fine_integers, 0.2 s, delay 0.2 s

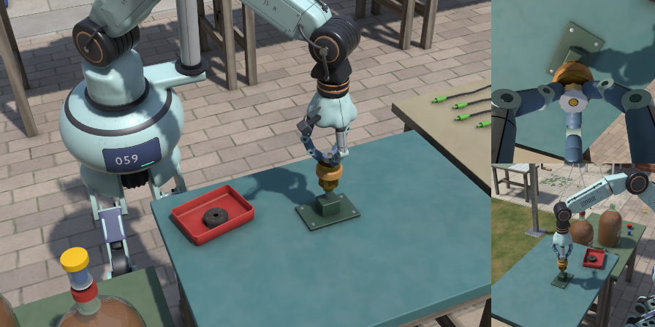R 448 363 156, -1 0 -100, -100 -1 1, 23, tips 0 -20 145, 18 9 145, -16 10 145. Camera 1332 -69 871, -77 22 -60, 31 95 -5
44841,36276,15567,22299,-22088,-91,2314,0,-1966,14498,1799,942,14531,-1574,1016,14518

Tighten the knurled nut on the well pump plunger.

44821,36208,15655,10215,-29665,-27,840,0,669,12853,-1722,-933,11829,1674,-938,11864
